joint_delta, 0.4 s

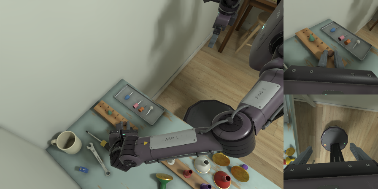R joints 143 8 -104 118 -56 43 -153, 304 46 1092, 0 0 -100, 0 -100 0, 110. L joints 74 74 -106 51 -33 67 -147, 506 518 876, 41 -71 -58, -87 -50 0, 18. Torso joints 724. Camera 313 743 1611, 23 -46 -85, -89 -46 1

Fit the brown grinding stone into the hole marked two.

L475491512487518504507482
